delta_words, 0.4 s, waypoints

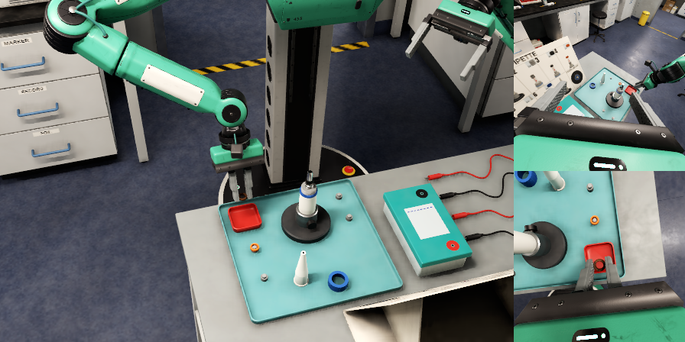R -34 1102 973, 11 92 -38, -96 0 -28, 20. L 354 769 1025, -56 49 -67, -75 3 66, 110. Camera 1191, 0 73 69, 100 0 0

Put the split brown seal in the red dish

R down 9 cw 1 close 6 L right 0 tipaway 0
